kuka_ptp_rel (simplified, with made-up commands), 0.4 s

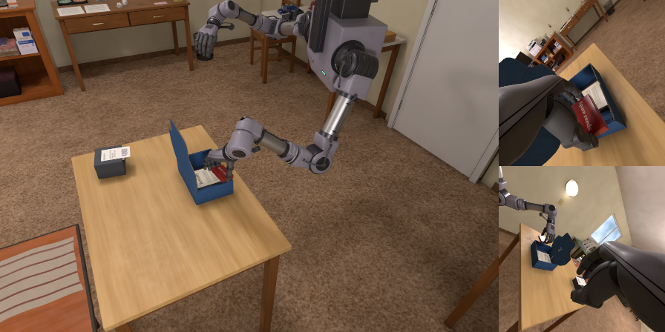R joints 20 68 114 114 -64 -44, 492 -331 1107, 29 35 -89, 34 83 44, 30, tips 15 24 125, 22 69 126, 5 69 125, -13 70 121, -33 70 109. L joints 19 14 107 47 -97 -52, 521 245 876, 13 1 -99, -40 91 -4, 70, tips 15 -4 125, 24 -89 125, 5 -89 125, -14 -84 121, -36 -83 109. Torso joints 422. Base. Camera 637 1200 1702, -17 -75 -64, -98 21 2

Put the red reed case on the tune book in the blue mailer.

R: PTP_REL {A1 0.00, A2 -0.06, A3 0.06, A4 -0.07, A5 0.02, A6 0.06}
R: GRIP(30.2)
L: PTP_REL {A1 9.20, A2 -14.34, A3 -10.96, A4 -11.75, A5 -4.11, A6 -11.98}
L: GRIP(55.3)
